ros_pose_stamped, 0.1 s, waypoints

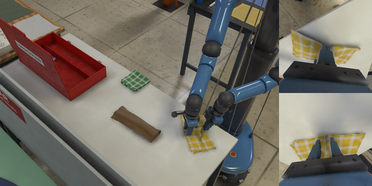R 556 -31 26, 0 1 -100, -60 -80 0, 32. L 478 33 35, 22 -15 -96, 57 82 0, 2. Base. Camera 1457 400 1305, -52 -46 -72, -68 74 3
right_pose: {position: {x: 0.5563, y: -0.0308, z: 0.0261}, orientation: {x: -0.949, y: 0.315, z: 0.001, w: 0.003}}
right_gripper: {position: 0.0324}
left_pose: {position: {x: 0.4784, y: 0.0334, z: 0.0346}, orientation: {x: 0.296, y: 0.946, z: -0.040, w: 0.129}}
left_gripper: {position: 0.0020}
base: {forward: 0.0000, left: 0.0000, turn_left: 0.000}

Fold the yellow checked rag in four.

right_pose: {position: {x: 0.5559, y: -0.0309, z: 0.0173}, orientation: {x: -0.949, y: 0.316, z: 0.003, w: 0.002}}
left_pose: {position: {x: 0.4787, y: 0.0333, z: 0.0343}, orientation: {x: 0.296, y: 0.946, z: -0.039, w: 0.129}}
left_gripper: {position: 0.0000}
base: {forward: 0.0003, left: -0.0001, turn_left: 0.000}
